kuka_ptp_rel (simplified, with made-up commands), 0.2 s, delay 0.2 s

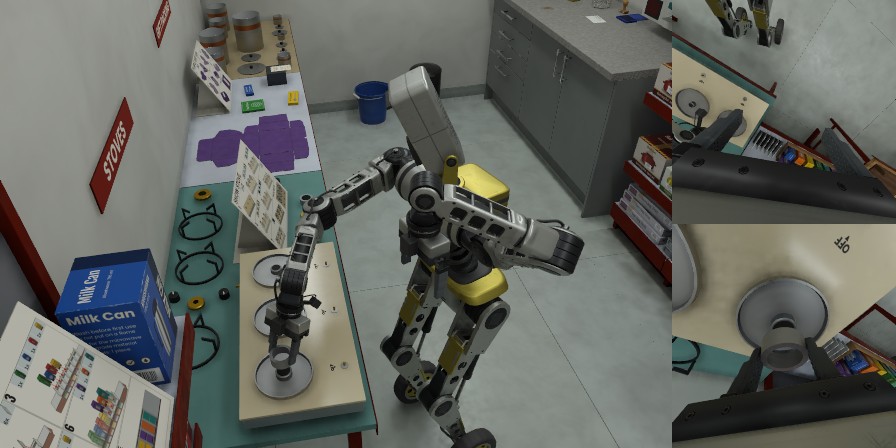R joints 82 -5 -82 51 68 -73 31, 593 82 155, 33 16 -93, -43 90 0, 57. L joints 163 53 -124 93 -48 116 -143, 330 311 490, 0 0 -100, 0 100 0, 110. Torso joints 429. Base. Camera 832 1004 1285, -33 -72 -61, -89 46 -6

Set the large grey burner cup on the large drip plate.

R: PTP_REL {A1 0.03, A2 -0.21, A3 0.06, A4 -0.44, A5 0.04, A6 0.05, A7 -0.24}
R: GRIP(47.4)
